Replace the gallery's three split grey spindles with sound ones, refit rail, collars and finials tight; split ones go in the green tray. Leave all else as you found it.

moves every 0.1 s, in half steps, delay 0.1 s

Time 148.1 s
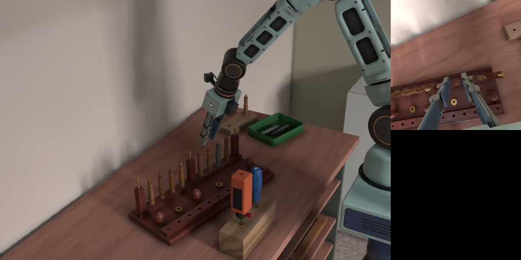C529 R502699595470592524562500579030e580574550

R512500512500430507500e578526585
R512500512500426507500
R512498512500418507500
R514496515499412509500
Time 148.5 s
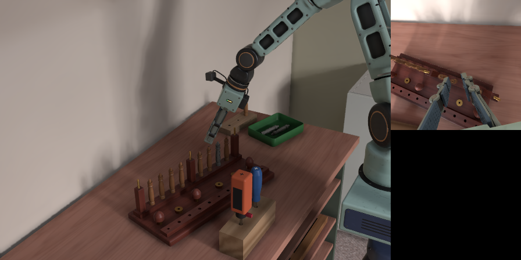C529 R505699597458591506512500599030e597579568

R515496518497408510500
R516500516495408509500
R514512513496428507500
R509522505498452503500
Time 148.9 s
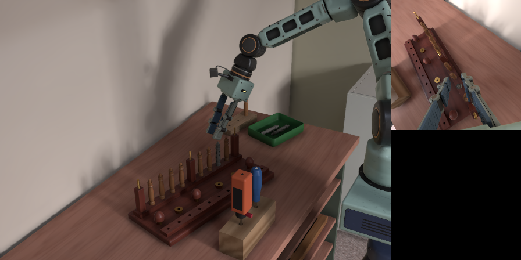C529 R508698600459588475447500585030e613601591

R504516500499476502500
hold
hold
hold
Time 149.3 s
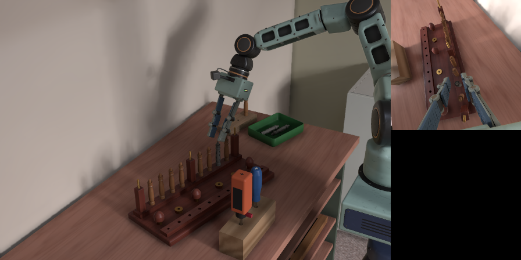C529 R510701601464586465429500571030e612610596

R498520499
R498538499
R500544500
R500540500
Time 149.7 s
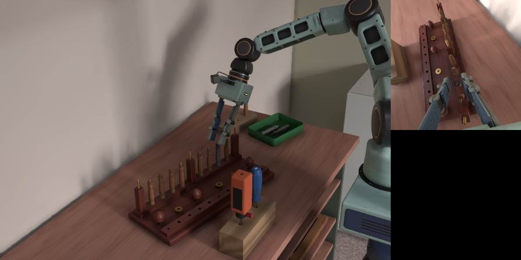C529 R510705601464586465429500571030e611612597

R500536500
R500528500
hold
R500504500
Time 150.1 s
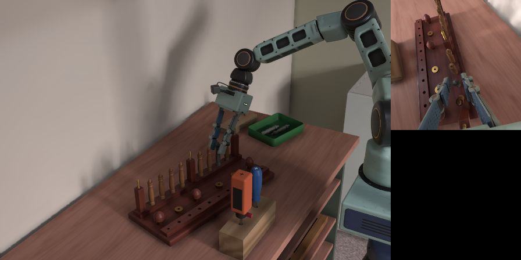C529 R510713601464586465429500571030e610616599

R500500500
R500500500500500500477
hold
hold
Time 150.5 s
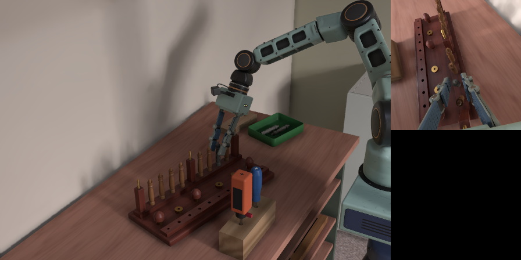C529 R510714601464586465429500571026e610616599

hold
hold
hold
hold
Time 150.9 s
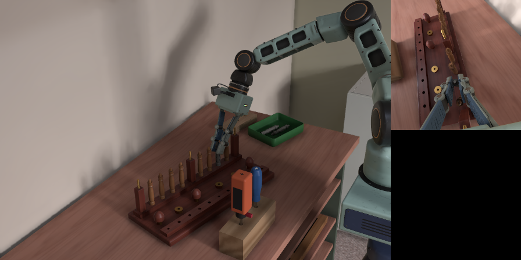C529 R510714601464586465429500571014e610616599

hold
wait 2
R500492500
R500484500
R500476500
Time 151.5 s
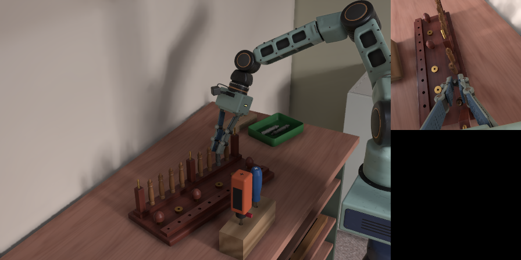C529 R510714601464586465429500571014e610616599

R500476500
R502480501
hold
hold
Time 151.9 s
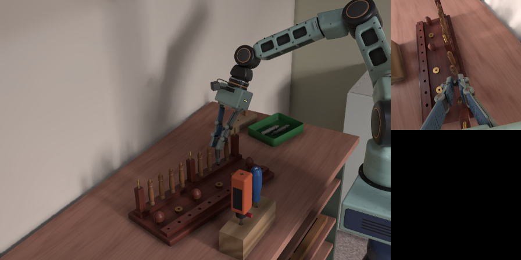C529 R510709601464586465430499571014e611614598

R500502500
R500496500
R500476500
R500450500e508480491
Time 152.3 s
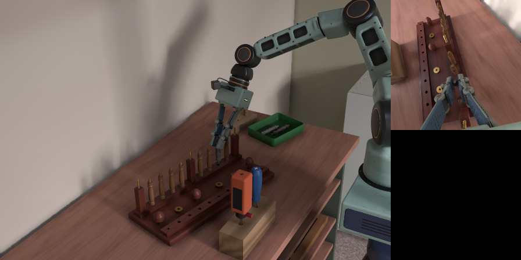C529 R510709601464586465429500571014e611613598

R500430500e508470486
R500420500e508464482
R500414500e506462478
R503414502501500498500e504462477
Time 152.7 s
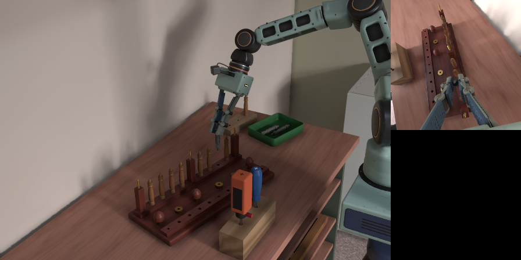C529 R510695601464586465430499571014e613607595

R515424518507500492500e501460475
R532446537514500485500e495460474
R548486560520502477500e487470479
R561526575526502471500
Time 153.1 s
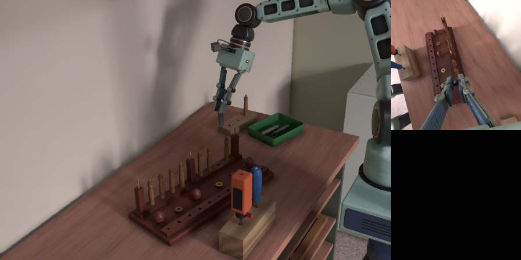C529 R513678605469590470430499571014e613598589

R567546580529502470500
R567550580529502470500
R567550580529502470500
R564550581530502469500
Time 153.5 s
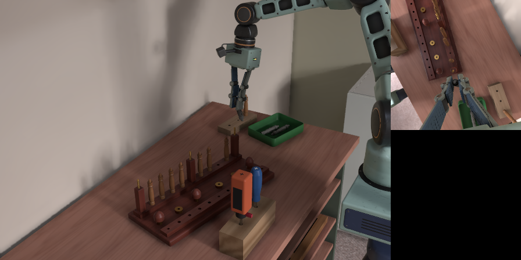C529 R528686622489599489431500572014e609595586

R566550582532502470500e469506501
R567550580532502470500e469512505
R568552581530504469500e465518508
R567550580530502469500e462522510
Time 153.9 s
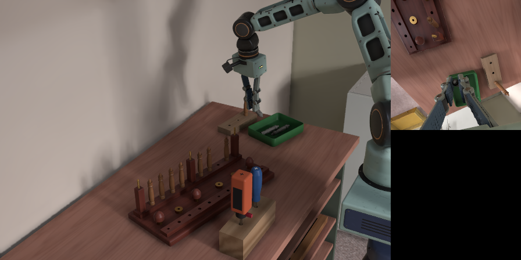C529 R542697640512599511432500573014e602596587

R565550579530502469500e461528512
R562550576529502470500e460536514
R555556564524502475500
R541560549518500481500
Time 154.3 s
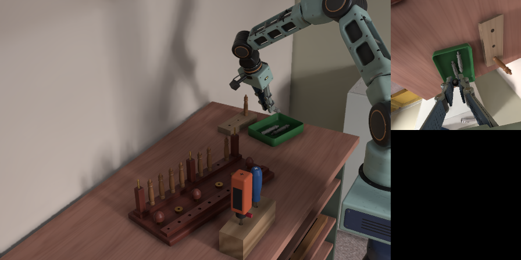C529 R557707657535589530434500575014e594603590

R522558529512500488500
R509556512
R502544504501498498500
R501536498
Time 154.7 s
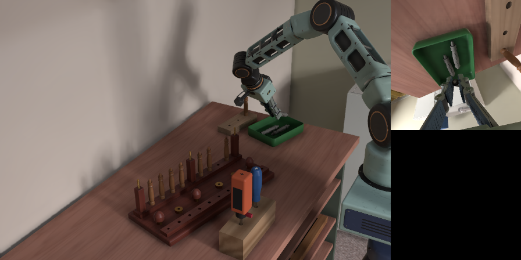C529 R562719664543582537435500576014e588611593

R499532497
R500530500
R500518500
R500506500
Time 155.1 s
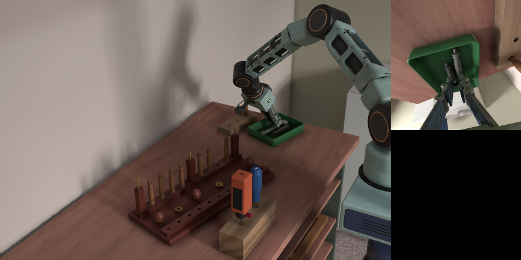C529 R563727664543582538434500575014e587616594

hold
hold
hold
R500500500500500500510
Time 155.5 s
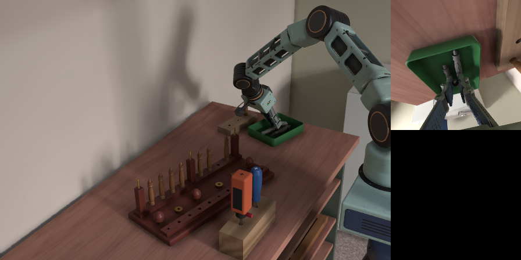C529 R563727665543582538434500575014e586616595

R500500500500500500506
hold
hold
hold
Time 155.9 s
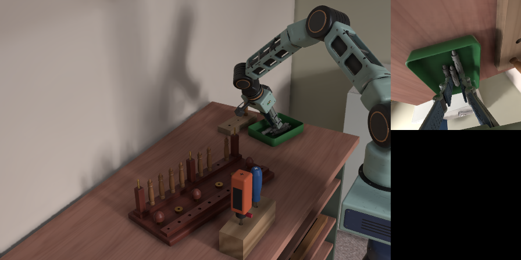C529 R563727665543582538434500575020e586616595

hold
hold
hold
R500476500e510488499
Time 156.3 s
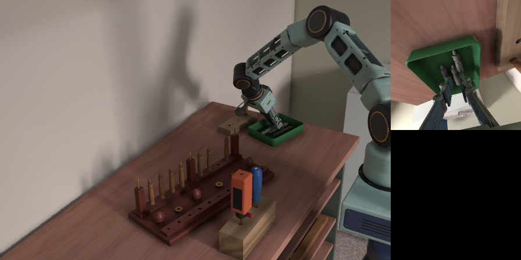C529 R563727665543582538434500575020e586616595

R500450500500502500500e515476495
R494432506497512505500
R488430512491524511511
R479444525487540522500
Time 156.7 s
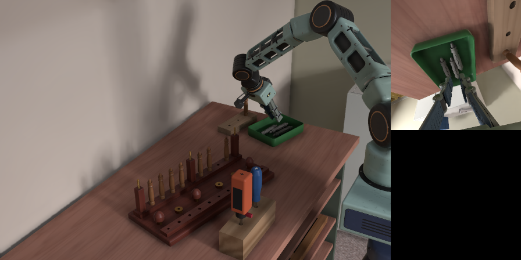C529 R562718665543583536437500578020e589612594

R472468532485554530500
R469482529483564537500
R470484515488572544500
R472482512495578548500
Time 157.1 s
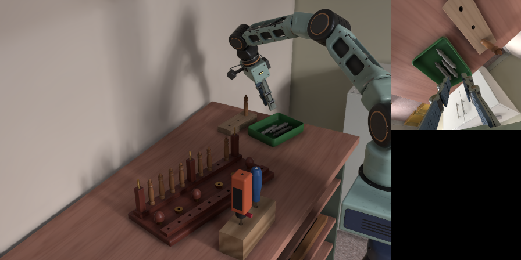C529 R556709671533594510471500596031e588622597

R466480522502580548500
R457482542510580550500e551496511
R447482567518578548500e544492507
R450480575521572540500e527494504
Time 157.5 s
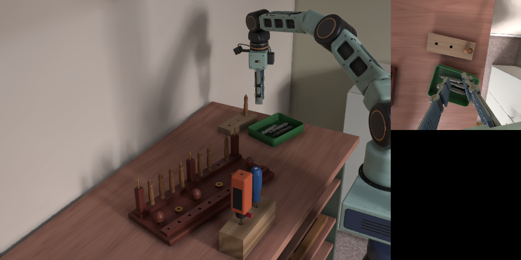C529 R548705676498600502531499595031e595625600

R455486569521560531500e516490500
R469492549517540522500e510486499
R486496524510518511500
hold
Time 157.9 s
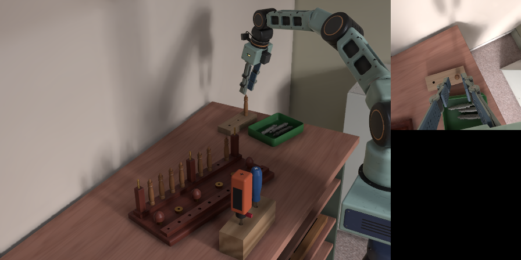C529 R539702690479596520570500572031e599624601

hold
hold
R500520500
R501538498
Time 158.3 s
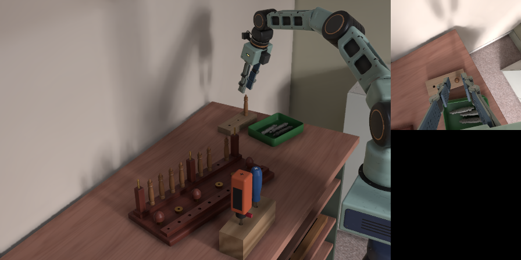C529 R539702691478595522571500570031e599623600

R501546498
R500538500
R501532498
R500524500
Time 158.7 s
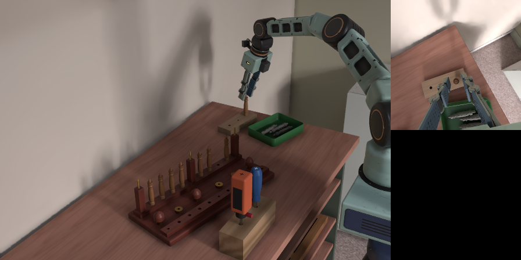C529 R539710691478595522571500570031e599626601

R500512500
hold
hold
R500500500500500500476
